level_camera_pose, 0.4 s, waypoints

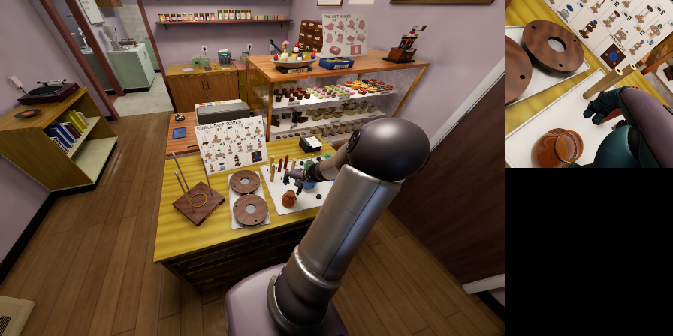R 193 635 517, 0 100 0, -54 0 84, 60, tips 15 9 124, 24 84 125, 6 84 126, -10 40 66, -22 39 60. Base. Camera 774, 0 70 72, 100 0 0
R548659379500600500446500584060t500500500i500500500m500500500r500500500l500500500 B500500500

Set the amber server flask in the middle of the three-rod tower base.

R548670379500600500446500584061m501500500
